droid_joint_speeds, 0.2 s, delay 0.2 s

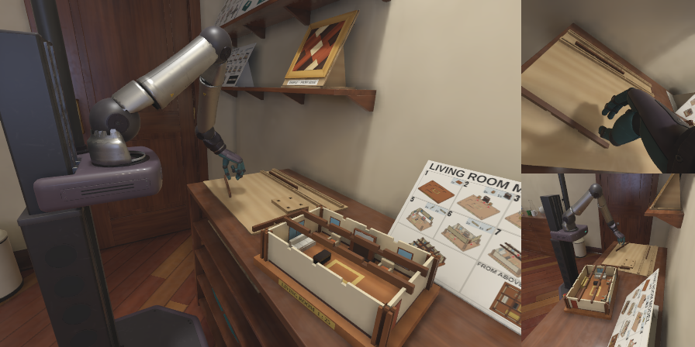R joints -4 54 39 113 71 -53 -46, 477 219 84, 0 0 -100, 98 -22 0, 20, tips 15 29 125, 23 64 126, 6 64 125, -10 40 66, -21 39 59. Torso joints 695. Base. Camera 71 -766 460, 46 83 -32, 88 -48 2

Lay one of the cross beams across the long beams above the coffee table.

[-0.17, 0.16, -0.01, -0.21, 0.06, -0.08, 0.00, 0.78, 0.000, 0.000, 0.000, 0.000, 0.000, 0.000, 0.000, 0.000, 0.000, 0.000, 0.000, 0.000, 0.000, 0.000, 0.000, 0.000, 0.000, 0.000, 0.00]
